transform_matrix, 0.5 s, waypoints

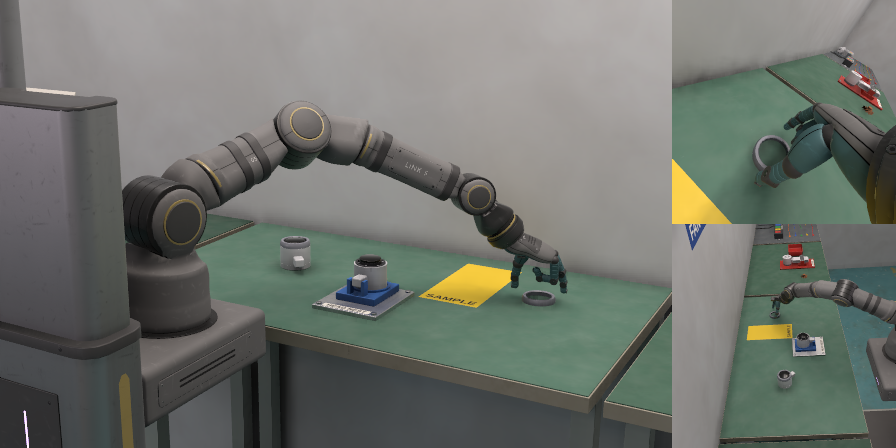R 588 -387 29, 34 7 -94, 19 -98 0, 49, tips 13 -2 105, 13 81 105, 5 37 62. Base. Camera -1007 -917 598, 83 49 -27, 51 -86 0
matrix: 0.921 0.185 0.343 0.588 0.173 -0.983 0.065 -0.387 0.349 -0.001 -0.937 0.029; gripper: 0.049; thumb: 0.013 -0.002 0.105; index: 0.013 0.081 0.105; middle: 0.005 0.037 0.062
base: 0.000 0.000 0.000

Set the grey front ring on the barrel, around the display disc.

matrix: 0.920 0.185 0.344 0.589 0.173 -0.983 0.065 -0.386 0.350 0.000 -0.937 0.029; gripper: 0.048; index: 0.012 0.082 0.105
